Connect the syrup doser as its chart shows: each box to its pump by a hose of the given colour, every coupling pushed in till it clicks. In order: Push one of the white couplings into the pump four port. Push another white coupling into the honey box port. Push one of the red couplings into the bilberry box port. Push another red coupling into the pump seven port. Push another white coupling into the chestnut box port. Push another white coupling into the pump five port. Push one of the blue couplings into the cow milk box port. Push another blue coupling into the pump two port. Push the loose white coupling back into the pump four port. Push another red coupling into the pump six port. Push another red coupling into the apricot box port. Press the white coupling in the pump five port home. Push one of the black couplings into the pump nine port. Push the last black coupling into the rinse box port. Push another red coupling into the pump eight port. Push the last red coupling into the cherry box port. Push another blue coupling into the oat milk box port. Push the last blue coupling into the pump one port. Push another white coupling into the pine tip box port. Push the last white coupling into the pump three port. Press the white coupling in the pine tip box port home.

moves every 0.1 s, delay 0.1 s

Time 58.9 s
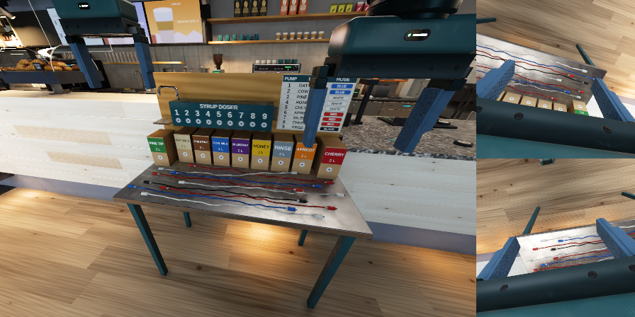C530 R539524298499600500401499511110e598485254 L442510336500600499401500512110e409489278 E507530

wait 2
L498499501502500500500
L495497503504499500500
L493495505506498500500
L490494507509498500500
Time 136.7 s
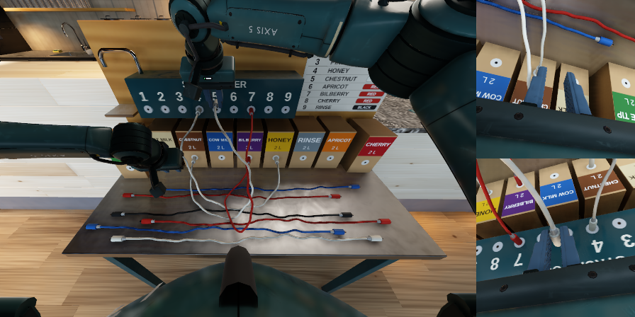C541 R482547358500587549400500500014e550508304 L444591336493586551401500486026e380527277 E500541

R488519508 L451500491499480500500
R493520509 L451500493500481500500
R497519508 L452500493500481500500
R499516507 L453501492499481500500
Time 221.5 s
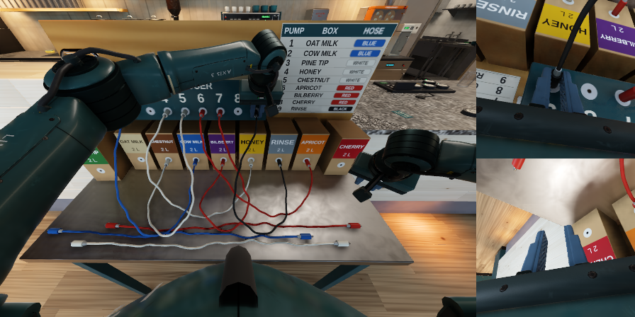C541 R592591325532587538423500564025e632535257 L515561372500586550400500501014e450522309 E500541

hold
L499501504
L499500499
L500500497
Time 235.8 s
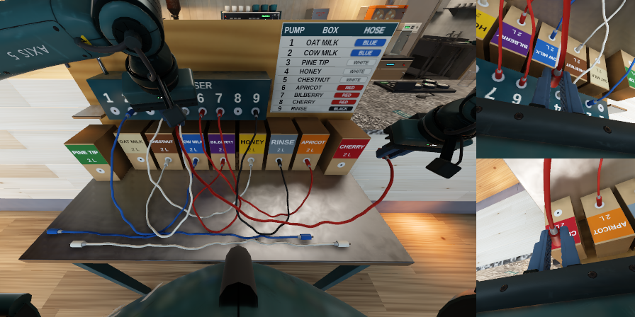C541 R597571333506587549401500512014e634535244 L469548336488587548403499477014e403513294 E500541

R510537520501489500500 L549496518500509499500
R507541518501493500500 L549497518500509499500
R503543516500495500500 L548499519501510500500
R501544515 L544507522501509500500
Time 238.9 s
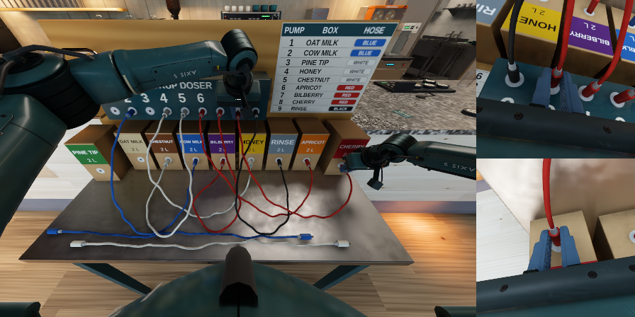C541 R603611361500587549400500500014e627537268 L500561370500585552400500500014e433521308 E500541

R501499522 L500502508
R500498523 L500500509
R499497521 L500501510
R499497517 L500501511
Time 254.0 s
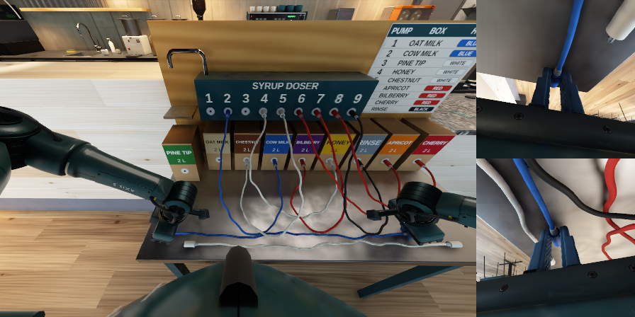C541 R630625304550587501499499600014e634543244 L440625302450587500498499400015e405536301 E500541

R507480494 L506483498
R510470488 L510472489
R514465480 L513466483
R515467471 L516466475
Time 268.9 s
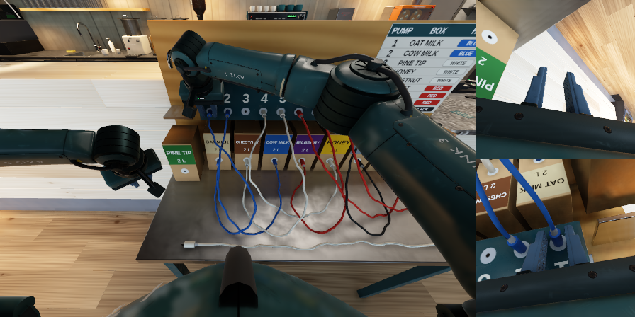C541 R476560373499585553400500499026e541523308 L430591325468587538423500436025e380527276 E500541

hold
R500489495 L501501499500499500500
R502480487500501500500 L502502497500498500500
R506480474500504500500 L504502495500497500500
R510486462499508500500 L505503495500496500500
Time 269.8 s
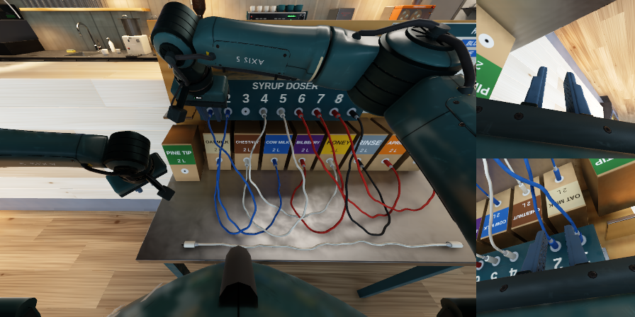C541 R485552345510585552402499520026e553513306 L434594321464587534431500427025e384527282 E500541

R535506458499514500500e525478491 L508505491500493500500
R543510466499514500500e531477489 L508506491500493500500
R549513474498514500500e536490492 L508506491500493500500
R552514482498513500500e540499493 L508506491500493499500
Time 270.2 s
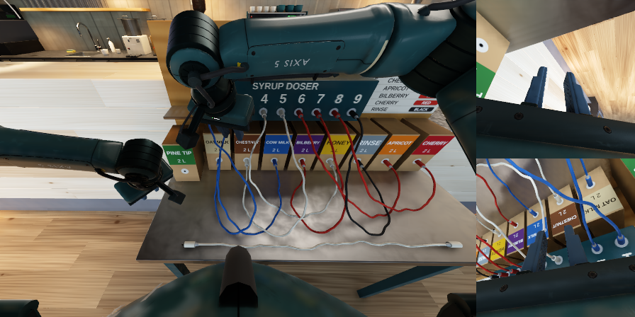C541 R503556330520585548408499539026e567507303 L437596317460587530440500420025e388527287 E500541

R553515487499512500500e541494488 L508506491500493499500
R554515487499511500500e541494485 L508505491500493500500
R554515487499511500500e542503486 L509505490500493500500
R554515488499511500500e542509485 L509506490500493500500
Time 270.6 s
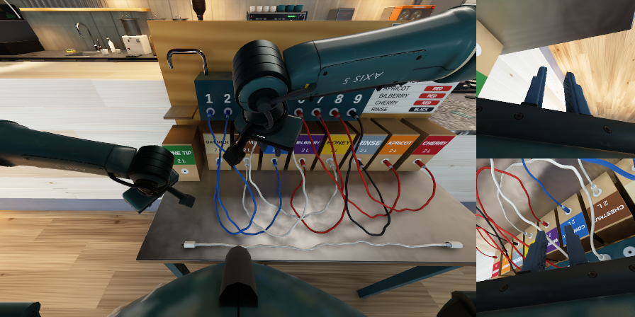C541 R526563324527586544416499554026e586506297 L440598313458587526449500414025e392529291 E500541

R553515488499511500500e543511482 L508506491500493500500
R553514488500512500500e542512479 L508505491500492500500
R552514488500512499500 L508505491499493500500
R553515488499511499500 L508506491500493500500
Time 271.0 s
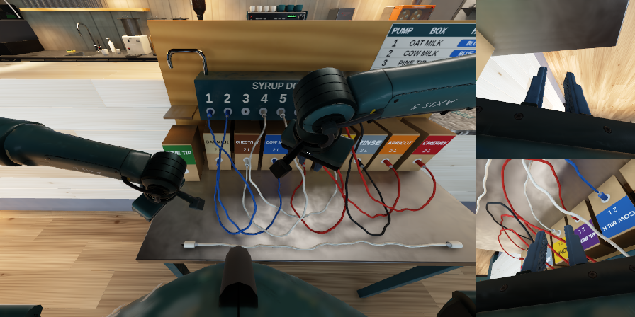C541 R550569319534586538427499568026e604511288 L444601309455587520459500409025e397530295 E500541

R554515488499511500500 L508506490500493500500
R554514488500511500500 L508505490500493500500
R553512488500511499500 L508505491500493499500e513500507
R553512489499511499500 L508506491500493499500e513497507
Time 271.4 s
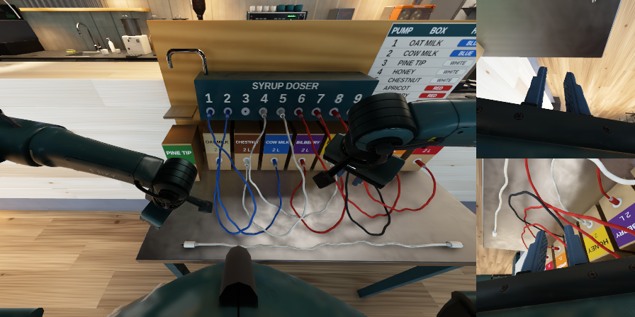C541 R573575314539586532439499579026e622521272 L447603305453587516469500405025e402532299 E500541

R553513489499511500500 L508506490500493500500e514497508
R553514488500512500500 L509505490500493500500e515498508
R553515486500511500500 L509506491499492500500e512501507
R552516486500511499500 L508506491499492500500
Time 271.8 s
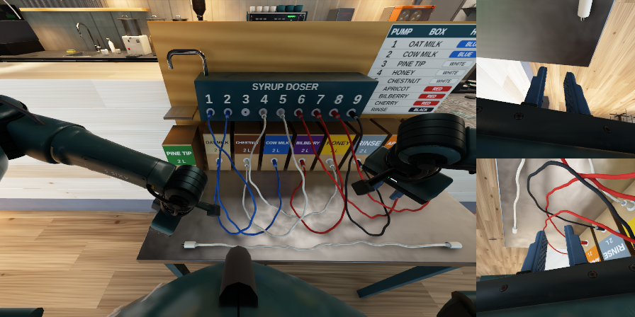C541 R597582309543587524453499588026e633534251 L451606301451587510480500402025e408531302 E500541

R551515486500511499500 L509506491500493500500
R551515486499511499500 L510507491500493499500
R552515486499511500500 L512508491500493499500
R553515487500511500500 L514510492500493500500
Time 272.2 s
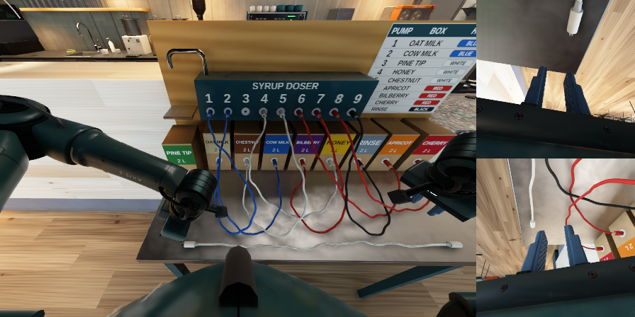C541 R619589303547587516468500595026e635545232 L456609296451587505491500400025e413535305 E500541

R552516488500511499500 L514511494500494500500
R551518488500511499500e496511478 L514511496500495500500
R547523490500511499500e497510483 L513510498500496500500
R543530492500510500500e498505492 L512509498500497500500
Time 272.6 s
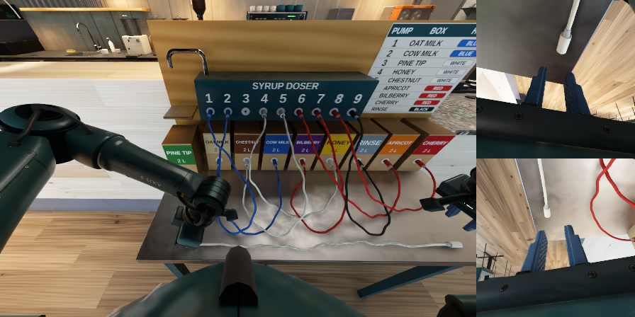C541 R642597297549587507485500599026e634550221 L462613295450587501499500400025e420539308 E500541

R537536495500510500500e500500499 L511507499500498500500
R530539496500509500500e502493506 L509506499500498499500
R521532498500507499500e503489510 L506505500
R512523500500504499500e502493510 L504504500500499500500
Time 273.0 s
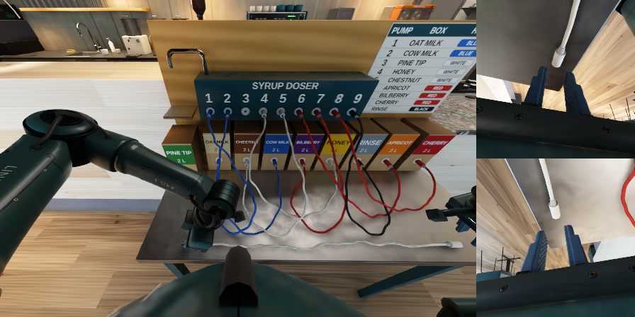C541 R655613295549587500499501600026e634547223 L466616294451587499502500400025e424541309 E500541

R506512501501502500500e501497506
Re500499502 L501500500
hold
hold
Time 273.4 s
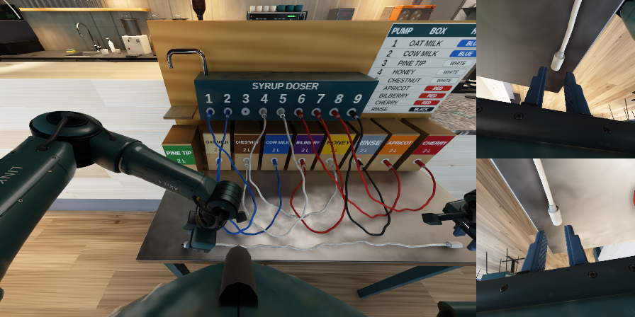C541 R657616296549587499501500600026e634547224 L466617294450587499503500400025e425542309 E500541

R497506502500499500500 L499507500500502500500
R495512503 L497513499499503500500
R496515503500499499500 L497515499
R497515502 L498514500500501500500
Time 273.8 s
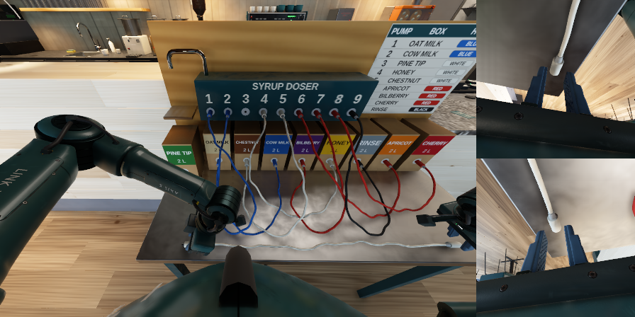C541 R656621296550587500500500600026e635546227 L465621294450587499500499400025e425545309 E500541

R498513501 L500513500
R500511500e502496506 L500512500
R500506500e501496504 L500507500
hold
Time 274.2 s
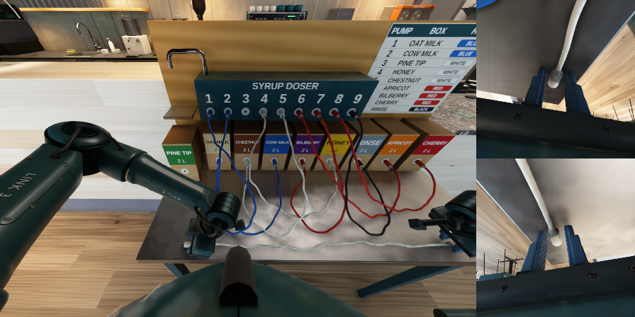C541 R655625297550586500500500600026e635544230 L465625294450587500500500400025e426547309 E500541

R499501500500499501500
hold
R499501500500500501474 L500503500500500499475
hold
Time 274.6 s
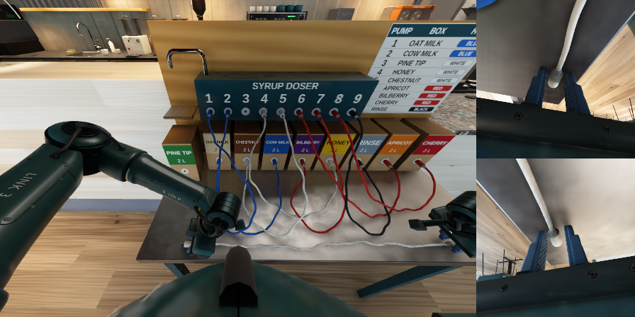C541 R655625297550587501499500600021e635544230 L465625294450587499499499400021e426547309 E500541

R500501499499500500500
hold
hold
hold
R495490502500499500500 L499492503501502500500
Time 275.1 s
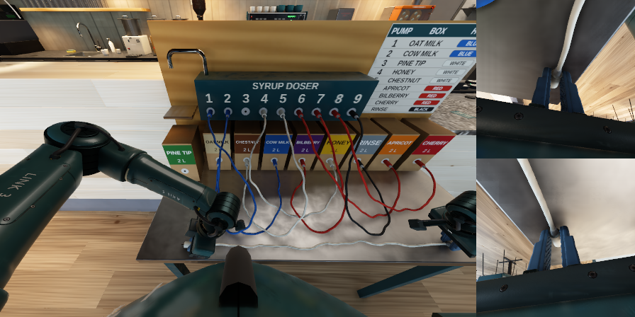C541 R655625297550587500499500600014e635544230 L465625294451587499499499400014e426547309 E500541

R490477504500497500500 L498479506501504500500
R485464507500494500500 L498465507500505500500
R482456509500493500500 L498456508500506500500e493468497
R481453510500493500500 L498452509500507500500e497454495
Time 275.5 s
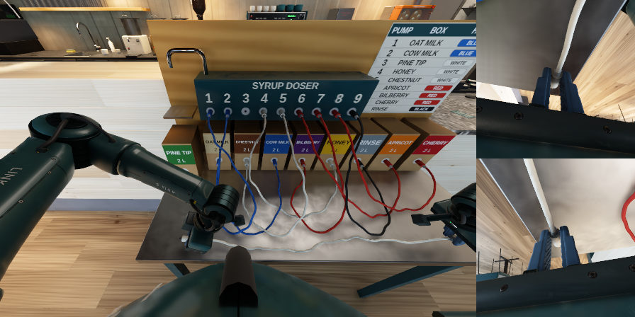C541 R650613299550587504492500600014e635545225 L465614296451587503493500400014e423537308 E500541

R480452509499493500500 L498451509500508501500e496453493
R480451509499493500500 L498451510500508501500e494456490
R479452510500493500500 L497452510500508500500e492456485
R479451510500493500500 L497451510500508500500e492455481
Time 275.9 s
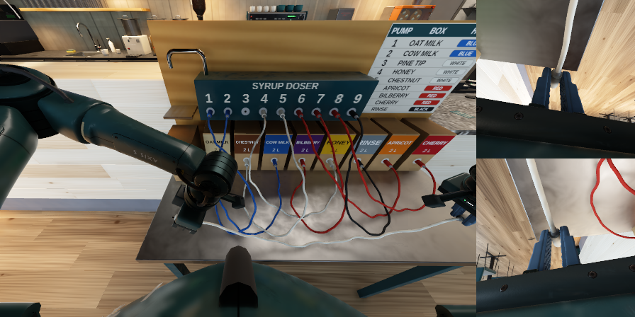C541 R641592302549587509481500598014e635545226 L464593300452587509481500402014e420517303 E500541

R479451510500492500500 L498451509500508501500e492459480
R476454511500491500500 L497451511500509501500e492461476
R473457512500491500500 L496453512500511500500e489465474
R468460513499490500500 L495459513500514500500e486478479
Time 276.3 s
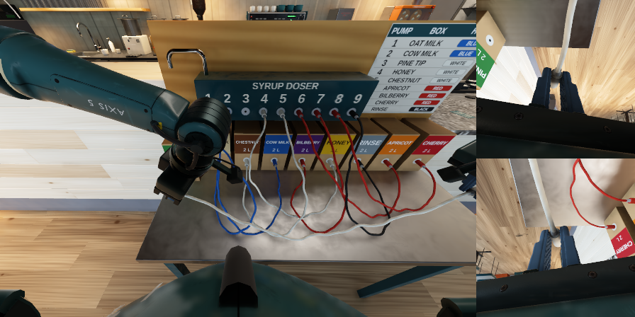C541 R631570307548587516468500595014e635541234 L463571305453587516468500405014e416499293 E500541

R462464515499489501500 L494467514500517501500e483495488
R458472516500488501500 L494479513500517501500e483503493
R454478517500486500500 L494489512501517500500
R451484518500486500500 L494496511501517500500
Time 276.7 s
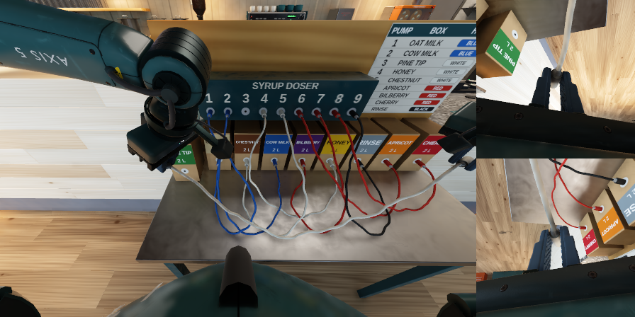C541 R614556313544587524452500588014e634534248 L460558310459587527445500416014e408499288 E500541

R449490518500486501500 L494502510500517500500
R448495518500485501500 L494506510500517500500
R448497518500485500500e484481534 L495507510501517500500
R448497518500486501500e481479533 L495507509501517500500
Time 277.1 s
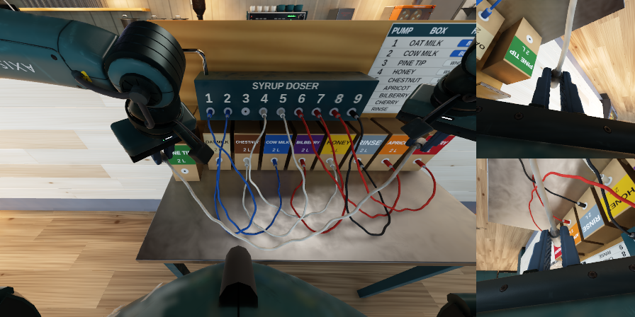C541 R591552321538587533433501575014e628526264 L458559315467587537425500434014e401503286 E500541

R447496518500485501500e479476530 L494507509500517500500
R447497518500485501500e475477530 L494507509500517500500
R448497517500486500500 L495507509500517500500
R447497517501485500500 L495507509500517500500
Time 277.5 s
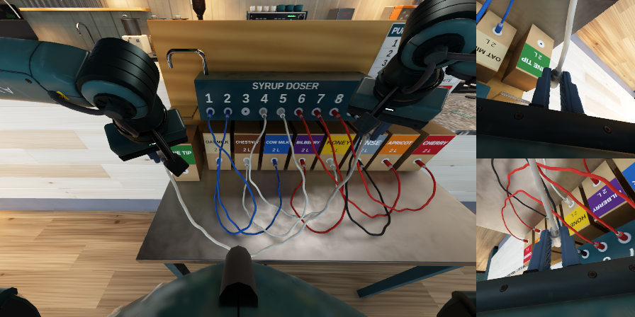C541 R568550329529587540419501558014e616516278 L456563319479587545410501456014e392509283 E500541

R448497517501485501500 L495509509501517500500
R447497517500485501500 L495514510501517500500
R447496517500485501500e466489525 L494520512500516501500
R447497517500486500500 L495531515500515501500
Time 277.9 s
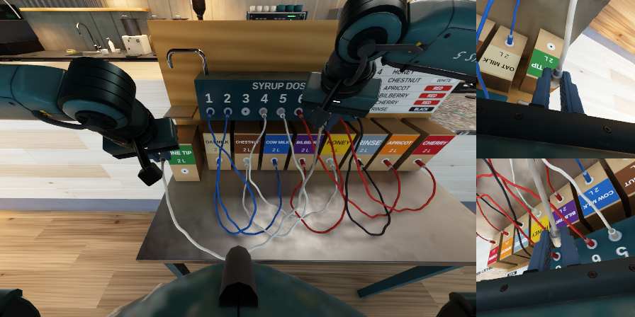C541 R544549336520587546408501539014e602512290 L453568323491587549402501480014e385516279 E500541

R448497517500486500500 L496540517500514500500
R448497517500485501500 L497545517500510500500
R448498518500485501500 L498547515500505500500e500520507
R451504521501486500500 L499548514500502500500e503519510
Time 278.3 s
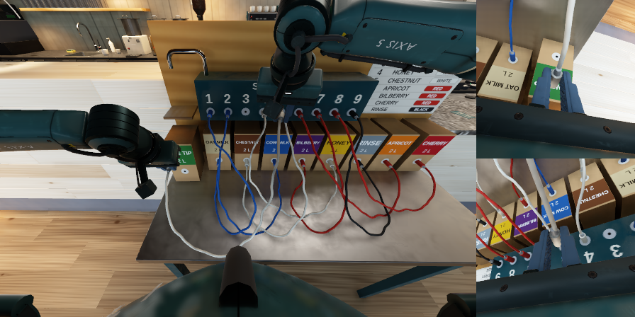C541 R521547343509587548402501518014e586510299 L452586331499587549400500498014e382527280 E500541

R456512525501488500500 L500547514e505519512
R469522528500491501500 L501546514e507520513
R482529530500494501500 L500543512e508518512
R493527525 L501533509501500500500
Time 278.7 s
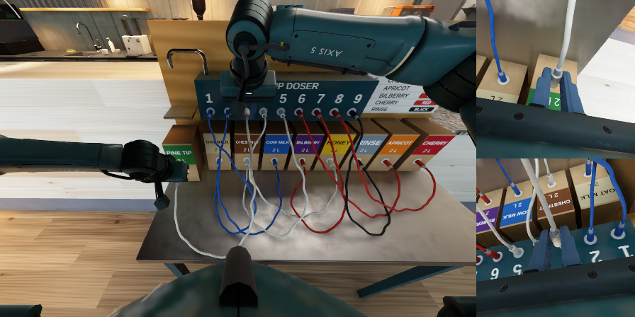C541 R504554354501587549400500501014e574515305 L452606337500587549400501499014e386535285 E500541

R499520517 L501522506
R502511508 L500511503
hold
R501500500
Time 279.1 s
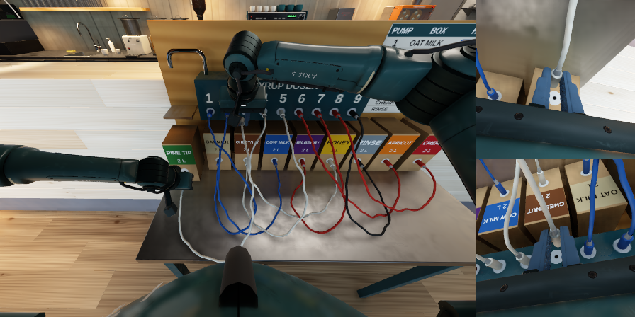C541 R503561360500587549400500500014e572519307 L452614339500586550400501499014e387538287 E500541

hold
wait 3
L500500501
hold
hold
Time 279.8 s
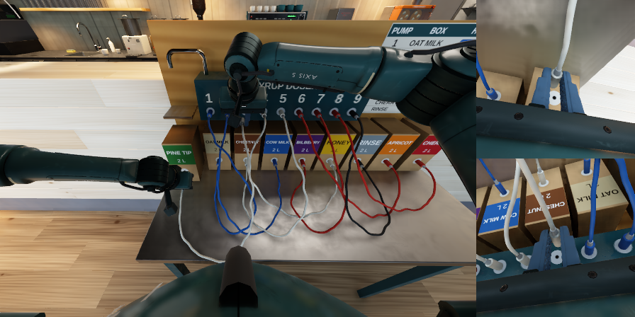C541 R503561361500587549400500500014e573519307 L452614339500586550400501499014e387538287 E500541

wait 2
R502499504501500500500 L495497509499500500500
R504498508 L491495517498500500500
R505498511502500500500 L493496519
R505498512503499500500 L496498517
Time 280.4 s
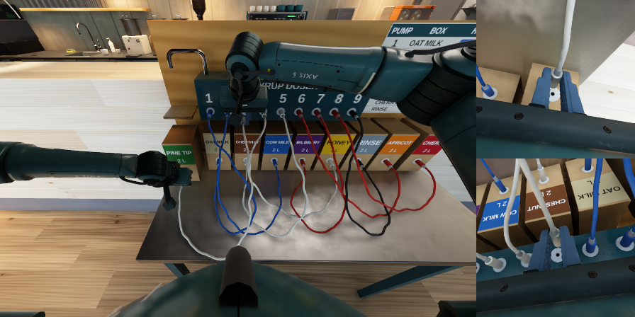C541 R504561363500586550400500501014e573519307 L450613344500587549400501499014e387537287 E500541

R505498512 L498499514500500500500
R504498511501500500500 L499499511
R502499508 L500500512
R500500507 L500500517
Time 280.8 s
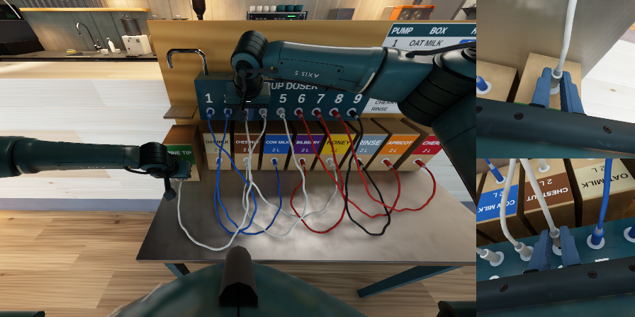C541 R506560368500585553400500500014e573519307 L449613349500588548400501499014e388537289 E500541

R500501507 L499499522
R500502507 L499499525
R500501506 L499498524
R500500506 L500497521
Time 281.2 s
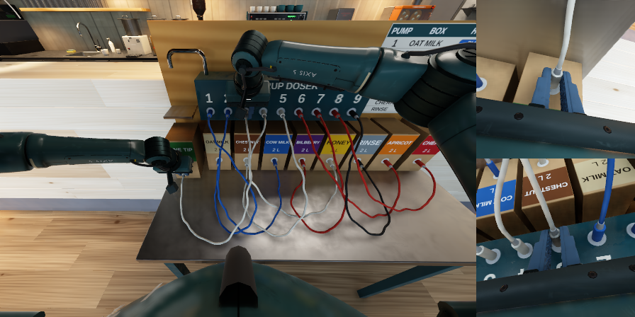C541 R506560370500585553400500500014e572520307 L449613356500588547400501499014e391537291 E500541

R500501507 L500497521
R500501508 L500497521502500500500
R500501509 L500497520
R500501511 L500497519
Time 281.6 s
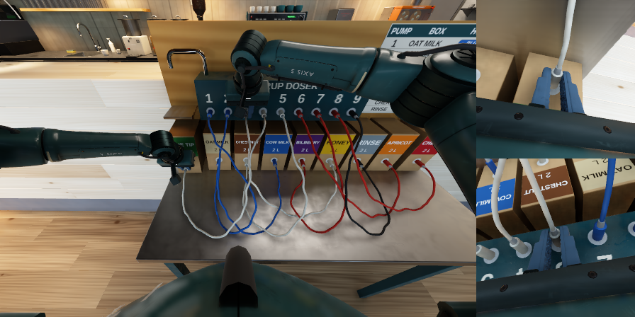C541 R506560372500585552400500500014e571520308 L449613364500588547400501499014e395538295 E500541

R500501512502500500500 L500497517
R500501511 L500496515
R500501510 L500496513
hold
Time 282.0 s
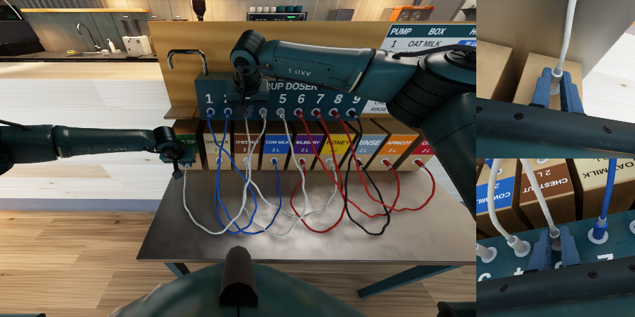C541 R506560373501586552400501500014e570520309 L449613367500589546400501499014e396538297 E500541

hold
hold
L499496513
L499495513
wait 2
L500495513
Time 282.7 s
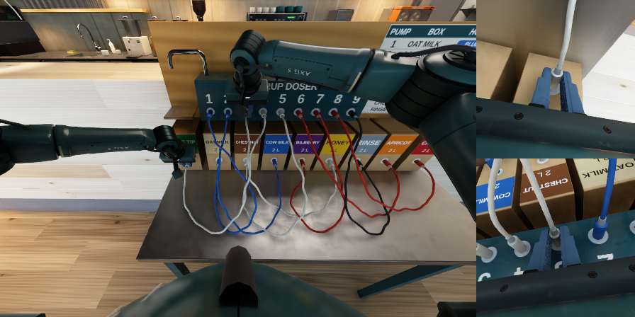C541 R506560373501586551400501500014e570520309 L448613367500589545400500499014e396538296 E500541

hold
hold
L500494513
hold
L501494513
hold
hold
L501494514
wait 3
L501493513
R500501511
hold
